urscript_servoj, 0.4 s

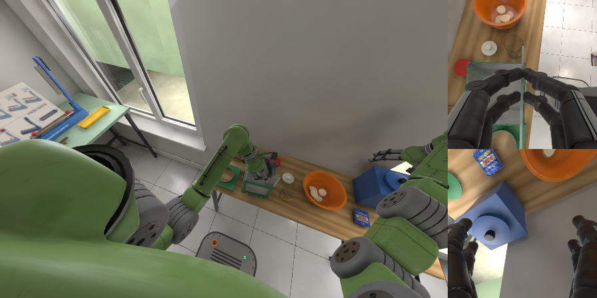R joints 30 41 46 19 142 115 50, 634 -514 313, 18 -10 -98, 47 89 0, 126, tips 18 -74 147, 18 74 147, -18 74 147, -18 -74 147. L joints -16 -37 83 69 73 -122 74, 430 -34 279, 9 -55 -83, -99 -13 -2, 0, tips 18 7 146, 18 -6 146, -18 -8 146, -18 8 146. Torso joints 827. Base. Head 22 55. Camera 101 25 863, 53 22 -82, 38 -93 0
servoj([0.5231, 0.7072, 0.8104, 0.3302, 2.4860, 2.0040, 0.8690]) # right
rq_move(0) # right
set_thumb([0.018, -0.074, 0.147]) # right
set_index([0.018, 0.074, 0.147]) # right
set_middle([-0.018, 0.074, 0.147]) # right
set_ring([-0.018, -0.074, 0.147]) # right
servoj([-0.2731, -0.6397, 1.4474, 1.2126, 1.2696, -2.1232, 1.2863]) # left
rq_move(255) # left
set_thumb([0.018, 0.007, 0.146]) # left
set_index([0.018, -0.006, 0.146]) # left
set_middle([-0.018, -0.008, 0.146]) # left
set_ring([-0.018, 0.008, 0.146]) # left
set_torso([0.827])
set_base([0.000, 0.000, 0.0000])
set_head([0.3873, 0.9528])

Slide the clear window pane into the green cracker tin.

servoj([-0.2851, -0.6110, 1.2656, 1.2154, 1.1360, -1.9272, 1.1147]) # left
set_thumb([0.018, 0.005, 0.145]) # left
set_index([0.018, -0.003, 0.144]) # left
set_middle([-0.018, -0.004, 0.145]) # left
set_ring([-0.018, 0.003, 0.144]) # left
set_base([0.000, 0.000, 0.0001])
